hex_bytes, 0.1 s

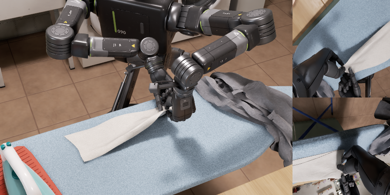R 71 976 975, -3 17 -99, 67 74 10, 0, tips 15 37 125, 16 52 126, 7 45 63, -10 43 56, -22 42 51. L 87 936 931, -30 71 64, -31 -71 64, 0, tips 15 -37 123, 17 -52 124, 6 -44 63, -10 -43 56, -22 -42 51. Camera 1893, 1 69 73, 100 -2 0

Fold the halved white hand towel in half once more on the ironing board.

800800800800800800FFF800800800800800800800800800800800800800800800800800800800800800DD07F98598067F27998078007F782F80081482580180481E
